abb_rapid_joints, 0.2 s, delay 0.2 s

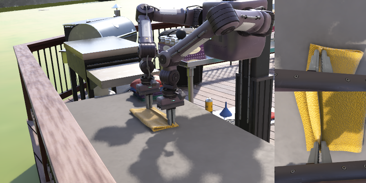R joints 102 24 -127 100 -56 5 74, 457 -114 821, 0 0 -100, 100 0 0, 5. L joints 102 24 -129 100 -55 6 74, 458 120 821, 0 0 -100, 100 0 0, 5. Torso joints 717. Base. Camera 1064 1260 1375, -35 -89 -30, -92 39 -7
T_ROB_R: MoveAbsJ [101.6,23.8,-127.2,100.0,-56.2,4.7,74.3], vmax, fine, tool0;
T_ROB_R: g_MoveTo 5.0;
T_ROB_L: MoveAbsJ [102.4,24.1,-128.6,100.0,-55.1,5.5,73.8], vmax, fine, tool0;
T_ROB_L: g_MoveTo 5.2;
Set_torso [716.9];
Set_base [0.0,0.0,0.0];

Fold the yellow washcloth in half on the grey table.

T_ROB_R: MoveAbsJ [101.4,24.4,-127.1,101.8,-56.3,3.6,75.1], vmax, fine, tool0;
T_ROB_R: g_MoveTo 28.3;
T_ROB_L: MoveAbsJ [102.3,24.7,-128.5,101.6,-55.1,4.5,74.6], vmax, fine, tool0;
T_ROB_L: g_MoveTo 28.4;
Set_base [-0.1,0.0,0.0];
